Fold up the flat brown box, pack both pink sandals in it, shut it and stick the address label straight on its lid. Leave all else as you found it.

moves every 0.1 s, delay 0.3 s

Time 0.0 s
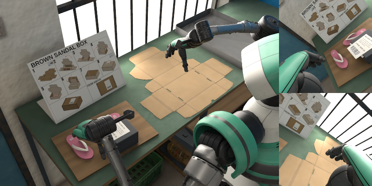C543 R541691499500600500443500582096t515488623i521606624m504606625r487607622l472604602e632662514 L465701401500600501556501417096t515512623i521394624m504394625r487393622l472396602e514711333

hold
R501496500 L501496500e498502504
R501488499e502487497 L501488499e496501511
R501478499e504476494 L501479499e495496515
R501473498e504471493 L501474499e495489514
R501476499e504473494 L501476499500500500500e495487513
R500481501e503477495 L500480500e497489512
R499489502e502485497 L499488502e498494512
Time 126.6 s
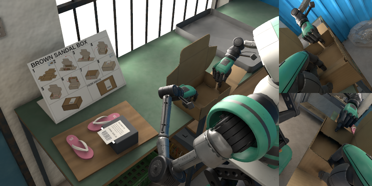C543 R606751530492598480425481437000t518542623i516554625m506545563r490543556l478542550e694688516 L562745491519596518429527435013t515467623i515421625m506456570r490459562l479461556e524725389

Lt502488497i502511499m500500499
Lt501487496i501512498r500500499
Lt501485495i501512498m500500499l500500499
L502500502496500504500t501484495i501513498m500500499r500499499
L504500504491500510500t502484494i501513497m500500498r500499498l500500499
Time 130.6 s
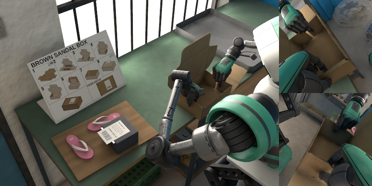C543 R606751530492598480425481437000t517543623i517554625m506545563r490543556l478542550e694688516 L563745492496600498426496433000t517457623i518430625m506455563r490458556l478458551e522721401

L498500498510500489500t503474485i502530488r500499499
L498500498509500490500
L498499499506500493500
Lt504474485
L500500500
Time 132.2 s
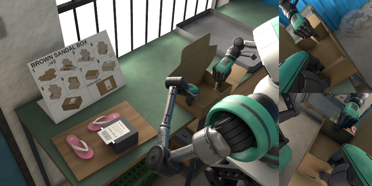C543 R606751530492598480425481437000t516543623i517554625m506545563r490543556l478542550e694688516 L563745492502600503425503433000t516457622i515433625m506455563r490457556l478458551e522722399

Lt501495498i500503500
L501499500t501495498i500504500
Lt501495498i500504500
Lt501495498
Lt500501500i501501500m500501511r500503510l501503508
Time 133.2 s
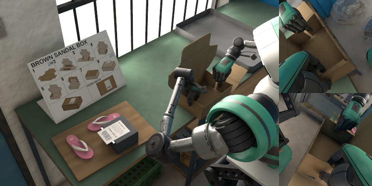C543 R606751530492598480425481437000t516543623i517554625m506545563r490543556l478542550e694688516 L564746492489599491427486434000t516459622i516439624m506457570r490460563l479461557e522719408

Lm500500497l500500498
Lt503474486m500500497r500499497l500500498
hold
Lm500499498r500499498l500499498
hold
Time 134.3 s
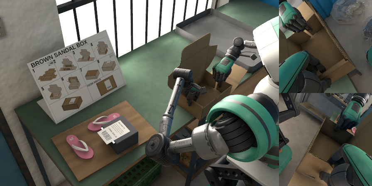C543 R606751530492598480425481437000t516542623i516555625m506545563r490543556l478542550e694688516 L563746492491599493427489433000t517458622i518439624m506455563r490457556l478459551e522720405

R502468507t501494500i500505500m500500502r500499501l500499501 L503505498
R501459507t500487500i499511499r500500503l501497503 L503503498
R498457503t499483501i499515500m500499507r500499504l500499504 L503501499
R493459498t499481501i499517500m500497506r500499503l500499503 L502499499t501480491i500521491
R490461494t499482500i499517500m500499506r500497504l501499505 L500498498
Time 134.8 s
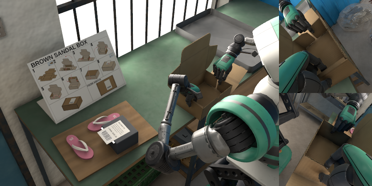C543 R606745531492598480424481437000t516538624i516558625m506545563r490543556l478542551e695686516 L563746492499600500427500432000t517458622i520440624m506455563r490457556l478459551e522721401

R490469493t500485500i500514500m500500505r500498504l501499504 L493498495
R493478495t500490500i500509500r500498503l501500504 L485499491
R496489497r500500502 L482499489
Rr500500502l500500501 L482499489
L486499492
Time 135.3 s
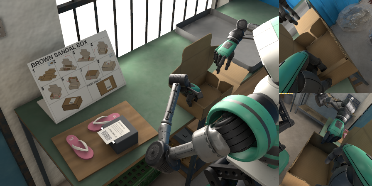C543 R603726530492598480424481437037t515511624i515583625m506543572r490540563l479539557e695682517 L563746491499600500426499432000t517458622i519439624m506455563r490457556l478459551e521721400

R500500500r500501501 L490500494
L495500497
hold
L500502500
L500505500
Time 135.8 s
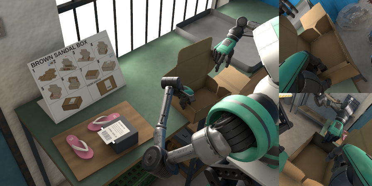C543 R602723530492598480424481437044t515506625i515587625m506543574r490540566l479539559e695682517 L555746487499600500426499432000t516458622i519440624m506455563r490457556l478459551e518719394

L500507499
L500509499
hold
hold
hold
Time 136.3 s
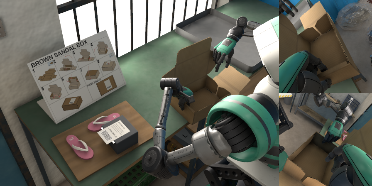C543 R602723530492598480425481437044t515506625i515587625m506543574r490540566l479539559e695682517 L555747487499600500426500432000t516458622i519440624m506455563r490457556l478459551e518719394

hold
Re499507499
Re497515498
Re497521496
Re495523496
R499500500e493526495
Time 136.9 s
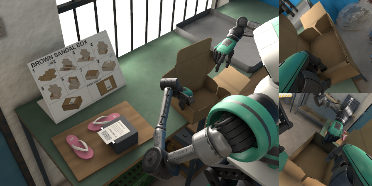C543 R602723530492598480425481437044t515506625i515587625m506543574r490540566l479539559e694683517 L555747487499600500426500432000t516458622i519440624m506454563r490457556l478459551e518720394

Re490529494
Re487531493
Re484533492 Lt504480490
Re486526493
hold
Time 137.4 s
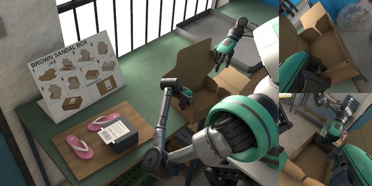C543 R602723529492598480424481437044t515506625i515587625m506543574r490540566l479539559e692695515 L555747487499600500426500432000t516458622i519440624m506454563r490457556l478459551e518720394

hold
hold
R520504508500506503500 L501508499499504500500t504477489i501523489
R540509516500512507500e541496473 L501508499499509500500t504475487i501526488
R552512520499515508500e543502463 L502508499499511501500t503474487i503526488
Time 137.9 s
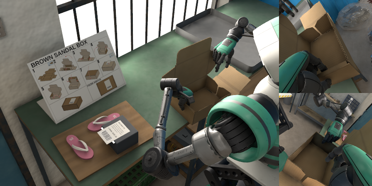C543 R602723529492598480424481438044t515506625i515587625m506543574r490540566l479539559e687705512 L555747487499600501426500432000t516458622i519440624m506454563r490457556l478459551e518720394

R552512519499515509500 L502508500499510501500
R551512519499515508500 L502508500499507500500
R552512520499515508500 Lt505474486
R552513520499515508500
R551516519499515508500
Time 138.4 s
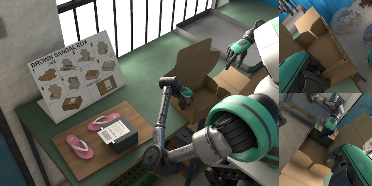C543 R622727537476595483416470455044t515506625i515587625m506543574r490540566l479539559e704708495 L555747487499600501418500443000t515458622i516440623m507455563r490457556l478459551e518719396

R542526516499512506500
R530538512499508504500
R517549508e497507492
R507550505
R497533499
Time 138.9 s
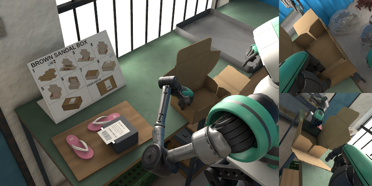C543 R645734545460591489412459476044t515506625i515587625m506543574r490540566l479539559e706715482 L555747487499600501417500444000t515459622i516441623m507455563r490457556l478459551e518719396

R488512493
R481496488500501500500
R478490485500501502500
R478486485499500505500
R480485486498500507500
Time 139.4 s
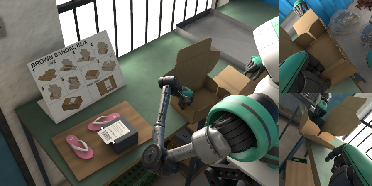C543 R646752545459591490412458478044t515506625i515587625m506543574r490540566l479539559e703719478 L555747487499600501417500444000t515459622i516441623m507455563r490457556l478459551e518719396

R481484489497500511500
R482484491496500515500
R480485492495500518500
R478487492495500518500
R476489491495499518500
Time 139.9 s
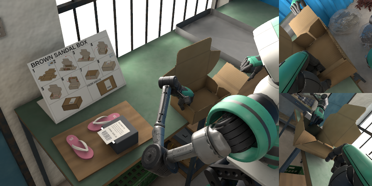C543 R636745538450586488416449480044t515506625i515587625m506543574r490540566l479539559e702722474 L555747487499600501417500444000t515459622i516441623m507455563r490457556l478459551e518719396

R476491491495500517500
R475493490495500517500e483513491
R474495489496500516500
R474498488497499512500
R474500486498498508500
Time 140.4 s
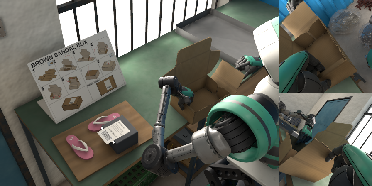C543 R623738533425564482438423485044t515506625i515587625m506543574r490540566l479539559e692730469 L555747487499600501417500444000t515459622i516441623m507455563r490457556l478459551e518719396

R475502485499497504500i500501500
R475503484499497501500
R475504483500497500500
R477504484500496500500
R485502489
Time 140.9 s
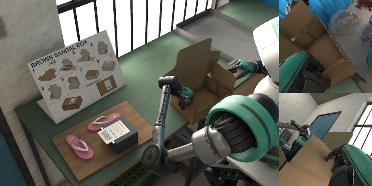C543 R609736526416550477452413487044t515506625i515587625m506543574r490540566l479539559e685735465 L555747487499600501417500444000t515459622i516441623m507455563r490457556l478459551e518719396

hold
Ri501501500
hold
R499501500500500499500
R494501498502497493500
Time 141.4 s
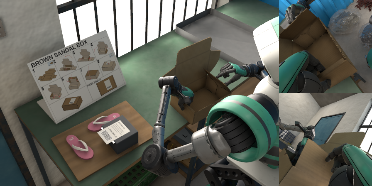C543 R602737520417550474453413485044t515506625i515587625m506543574r490540566l479539559e682736464 L555747487499600501417500444000t515459622i516441623m507455563r490457556l478459551e518719396

R490501495505494487500
R490501495507492484500
R492502496507492483500
R493503497507491483500e511488527
R493503496508491484500i501499501
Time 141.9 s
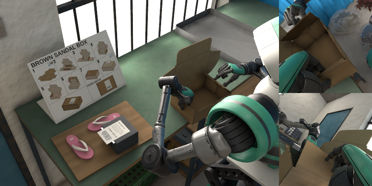C543 R599738519425560472444420479045t515506624i515588625m506543574r490540566l479539559e684735467 L555747487499600501417500444000t515459622i516441623m507455563r490457556l478459551e518719396

R494504496509492484500t501501500
R495504496509492484500i501498500
R496505496509493484500t501506500i500493500m500500499r500500499
R496505496510494485500t501507500i500492500m500500497r500500498l500501498
R496505497510496485500t500508500i500492500r500500497
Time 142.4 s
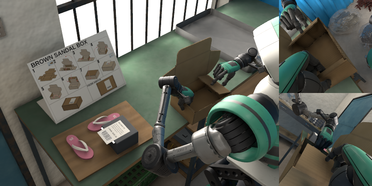C543 R597740517453584473427446458046t515505624i515588626m506543574r490540566l479539559e689728482 L555747487499600501417500444000t515459622i516441623m507455563r490457556l478459551e518719396

R496506497510498484500t501508500i501493500m500500497r500500497l501500497
R496507497511499484500t501509500i501494500m500500497r500500497l501500498
R496507497511500484500t501507500i500496500m500500497r500500497l500500498
R496507497511500484500t501505500i500499500r500501498l500501498
R496507498510500485500t501503500i500501500
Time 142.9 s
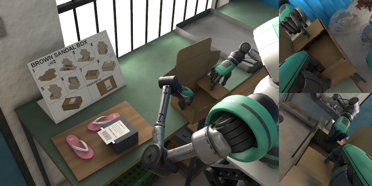C543 R597743516478596485420473447039t514508624i515581626m506543570r490540562l479540557e690723491 L555747487499600501417500444000t515459622i516441623m507455563r490457556l478459551e518719396

R497505499507500491500t501502500i500502500m500500501r500501500l501500500
Rt501502500i500502500r500500502l500499501
Rt500502500i500502500m500500502l500499502
Rt500501500i500502500m500500502r500499502
Rt500504500i500499500m500500502r500500502l500500502
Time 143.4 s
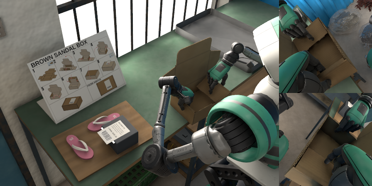C543 R596746516500600501417501445038t515509624i515581626m506543569r490541561l479540555e687719499 L555747487499600501417500445000t515459622i516441623m507455563r490457556l478459551e518719396

R502501502500500499500t501515499i501487499m500500501r500500501l500500501
R504502504501500498500t501519499i501484498m500500499r499501499l500500499
R504502504501500498500t502521498i502481497m500500497r499500497l501501498
R503502503501500498500t502522497i502483497l501501498
R502502502501500498500t501522496i501485497m500501498r500500498l500501498
R502502502501500498500t502523495i501487497m500501498r500501498
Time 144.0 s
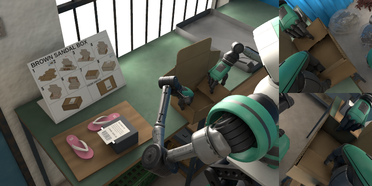C543 R597746516502600501417502445030t515514624i515574625m506543571r490541563l478539557e688718499 L555747487499600501417500444000t515459622i516441623m507455563r490457556l478459551e518719396

R501502501501500499500t502524493i501487496
R501502501501500499500t502525493i502486496l501500499
R501501501501500499500t502524493i502485495m500500499
R501501501t503524492i502486495r500500499
R501501501500500499500t503525492i502486495l500500499
